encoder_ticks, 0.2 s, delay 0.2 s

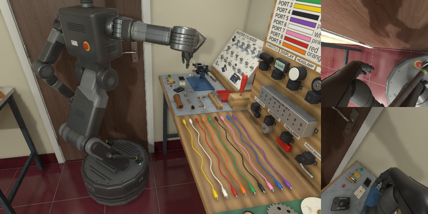R joints 76 94 -91 112 119 -40 -51, 364 -373 1011, 10 10 -99, 65 75 14, 36, tips 15 8 124, 15 74 126, 6 44 74, -9 40 66, -21 39 59. L joints -44 6 1 76 3 -39 89, -70 257 531, -11 -55 -83, 5 -84 54, 96, tips 15 12 123, 21 -106 124, 4 -106 125, -13 -107 122, -28 -104 102. Torso joints 383. Base. Camera -747 -973 1484, 69 49 -54, 58 -82 0
2912,3121,1016,3321,3402,1592,1473,36,15,8,124,15,74,126,6,44,74,-9,40,66,-21,39,59,1545,2121,2064,2918,2088,1600,3063,96,15,12,123,21,-106,124,4,-106,125,-13,-107,122,-28,-104,102,383,0,0,2048

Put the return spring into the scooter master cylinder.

2863,3051,954,3157,3655,1405,821,14,15,26,125,15,63,126,6,44,75,-10,40,66,-21,39,59,1546,2121,2064,2918,2087,1601,3063,96,15,12,123,21,-106,124,4,-106,125,-13,-107,122,-28,-104,102,383,0,0,2048
